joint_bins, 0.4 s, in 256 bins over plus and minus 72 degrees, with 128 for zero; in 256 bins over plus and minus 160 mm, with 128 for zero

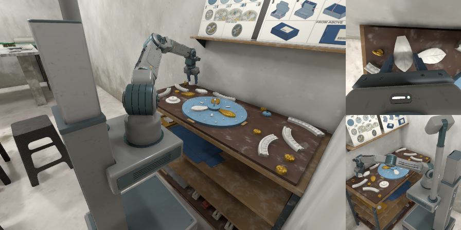R joints -52 64 -49 59 45 56 -1, 699 359 73, 30 6 -95, 18 -98 -1, 54. Torso joints 403. Base. Camera -199 -502 458, 55 68 -49, 78 -62 2

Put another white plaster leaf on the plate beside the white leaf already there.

118 122 119 149 127 124 149 102 128 128 128 128
